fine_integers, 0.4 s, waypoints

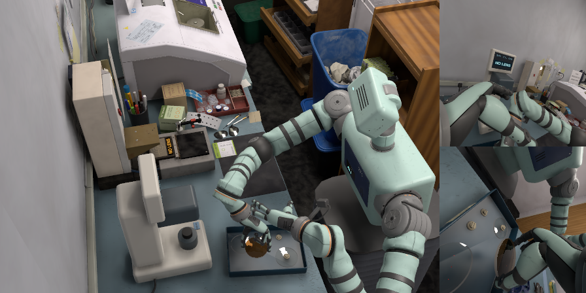R 452 109 72, 17 35 -92, -90 43 0, 44, tips 10 2 105, 13 80 106, 6 38 53. L 415 128 301, -7 -90 -44, -99 13 -11, 81, tips 13 10 103, 18 -89 104, 3 -89 105. Camera 686 897 1387, -12 -68 -73, -98 20 -3
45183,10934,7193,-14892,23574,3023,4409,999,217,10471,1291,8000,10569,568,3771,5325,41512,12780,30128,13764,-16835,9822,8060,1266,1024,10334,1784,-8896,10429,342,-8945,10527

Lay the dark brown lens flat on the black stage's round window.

46609,6374,8789,-11277,25236,2381,2920,941,789,10491,1392,7504,10668,570,3779,5308,41605,12716,30031,13773,-16843,9809,8060,1265,1024,10334,1784,-8896,10429,342,-8945,10527
